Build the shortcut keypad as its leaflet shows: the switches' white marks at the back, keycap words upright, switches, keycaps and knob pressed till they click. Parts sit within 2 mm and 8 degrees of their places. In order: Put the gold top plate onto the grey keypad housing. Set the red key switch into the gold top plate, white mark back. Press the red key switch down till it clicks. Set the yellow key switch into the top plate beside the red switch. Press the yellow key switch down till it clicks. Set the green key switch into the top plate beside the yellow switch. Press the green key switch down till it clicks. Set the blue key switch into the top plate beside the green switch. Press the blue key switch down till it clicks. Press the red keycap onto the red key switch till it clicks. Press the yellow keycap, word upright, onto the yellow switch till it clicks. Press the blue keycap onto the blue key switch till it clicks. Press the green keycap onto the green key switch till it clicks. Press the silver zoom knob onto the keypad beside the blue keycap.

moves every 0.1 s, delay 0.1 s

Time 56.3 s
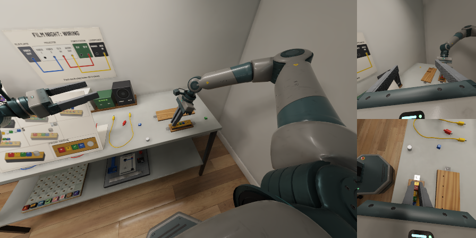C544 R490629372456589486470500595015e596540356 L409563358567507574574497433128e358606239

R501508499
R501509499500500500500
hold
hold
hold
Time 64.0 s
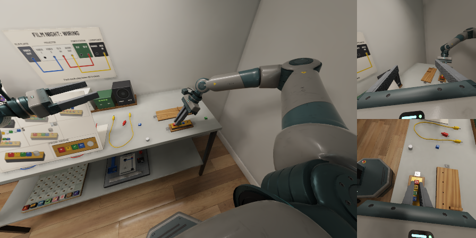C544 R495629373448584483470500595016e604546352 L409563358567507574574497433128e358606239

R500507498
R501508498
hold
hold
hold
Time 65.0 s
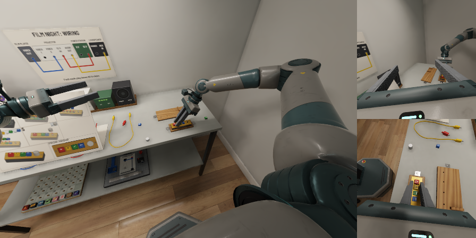C544 R495630373448584483470500595022e604546352 L409563358567507574574497433128e358606239

R490476500500502500500e492486503
R472473501500504499500
R454477502500505499500
R440485503501506499503
R434492504501507499500
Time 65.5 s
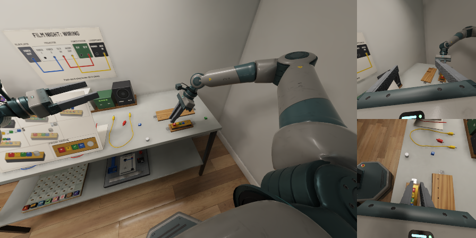C544 R486623374448584485473501596022e599541354 L409563358567507574574497433128e358606239

R432496504501507499500e436486521
R432497503501507499500e431487519
R431498503501507499500e430487515
R431499503501508499500
R432504504501508499500
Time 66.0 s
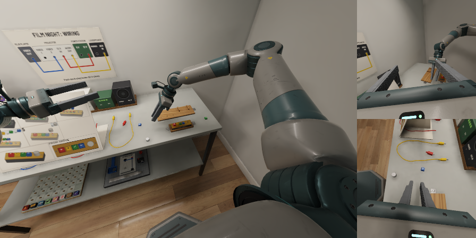C544 R459621375449585491483500598025e574536362 L410563358567507574574497433128e358606239

R435511504501507499500
R449523503501506499500
R464532501501505500500
R481534501
R492529500
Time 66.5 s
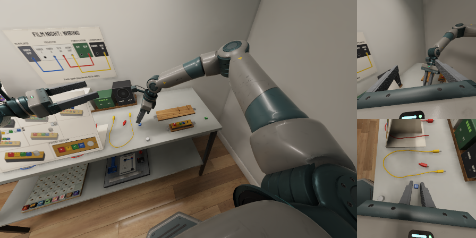C544 R437629377450586495491500600025e550536364 L410563358567507574574497433128e359606239

R499519500
R501510500
R501504499
R501501499
hold
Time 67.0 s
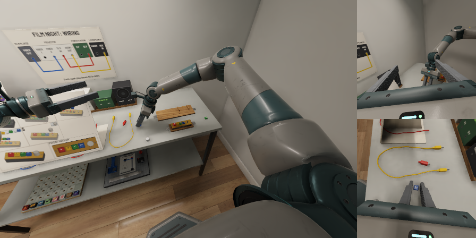C544 R436635377449586496492500600025e546540365 L410563358567507574574497433128e358606239

hold
hold
hold
R502499500
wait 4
R501499499500500500475
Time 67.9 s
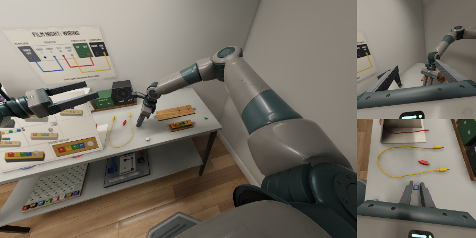C544 R436635377449586496492500600025e546541365 L410563358567507574574497433128e358606239

hold
hold
hold
R501491499
R502477499e501489499
R511463499500498500500e513482498
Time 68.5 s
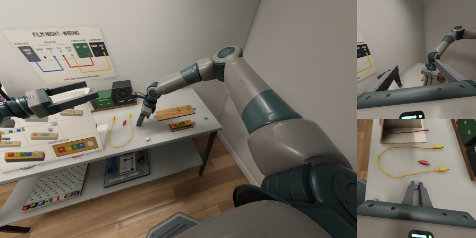C544 R436635377449586496492500600016e547540365 L410563358567507574574497433128e358606239

R527456498500496500500e530479497
R545460497499495500500
R560472497499494500500
R570484497499493500500
R574493498499493500500
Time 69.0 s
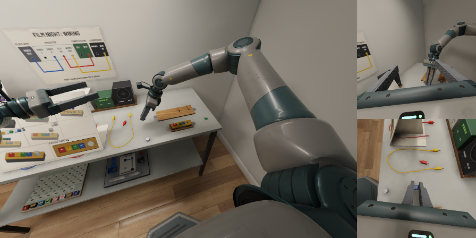C544 R447621377449586494488500599016e560533364 L410563358567507574574497433128e359607239

R576497497499493500500e570509486
R577499497500493499500
R577500497500493499500
R577501496500493499500
R574503496499493499500
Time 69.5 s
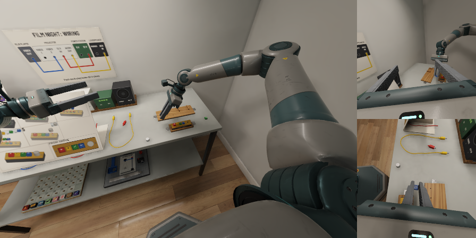C544 R477619377450586490479499598016e588536358 L410563358567507574574497433128e358607239

R569507497499493500500
R556512497
R538517498500496500500e524511487
R521517498e509506495
R510513499e500503500
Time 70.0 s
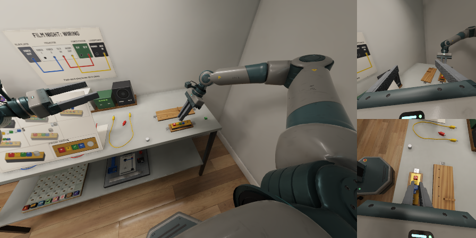C544 R502623376451586485471500596016e608543349 L409563358567507574574497433128e358607239

R503507499e497502502
R501504499e498503502
hold
hold
hold
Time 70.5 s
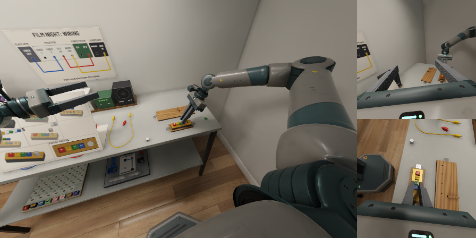C544 R504627376451586485470500595016e610544349 L409563358567507574574497433128e358607239

hold
hold
hold
hold
R499499498
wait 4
R500501499
R500504499
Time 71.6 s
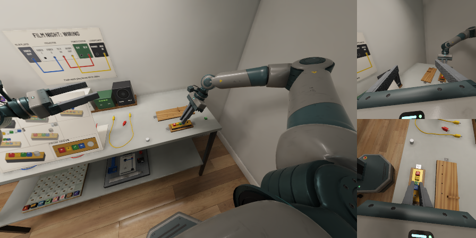C544 R504627376451586485470500595016e610544349 L409563358567507574574497433128e358607239

R501505500
R501506499
R500505499
R500505499
R500505499
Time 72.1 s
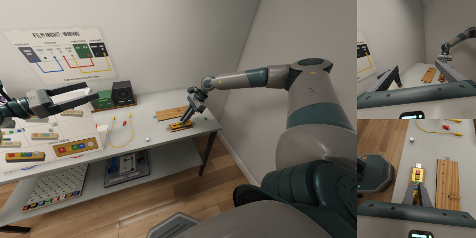C544 R504629376451586485470500595016e609545349 L409563358567507574574497433128e358607239

R500506498
R500507498
R500508498
R500508498
hold
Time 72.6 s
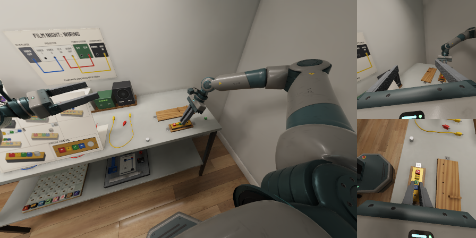C544 R504630377451586485470499595016e609546349 L409563359567507574574497433128e358607239

hold
R500504498
R500500498499500499510
R500499498500500499507
hold
hold
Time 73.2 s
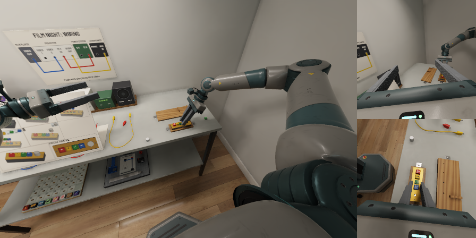C544 R504631376451586485470500595023e609546349 L409564359567507574574497433128e358607239

R501496498500500500500
R504489500
R510481504500500499517
R524478510
R539480517
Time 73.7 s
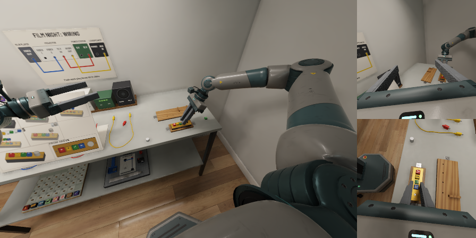C544 R505628376452586485470500595031e610545348 L409563358567507574574497433128e358607239

R551487521500500498500e522501484
R556493524e521502484
R557497525500499498500e519504485
R557499524e517504486
R553499523501500498500
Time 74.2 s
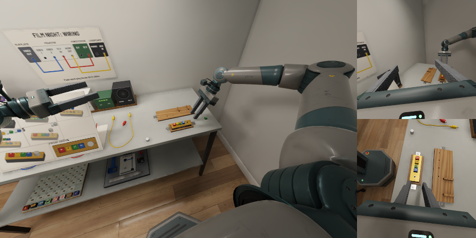C544 R523623385453587485470500595040e619545342 L409563358567507574574497433128e358607239

R547500519501500498500
R535502514
R523505509
R512505504
R505504502
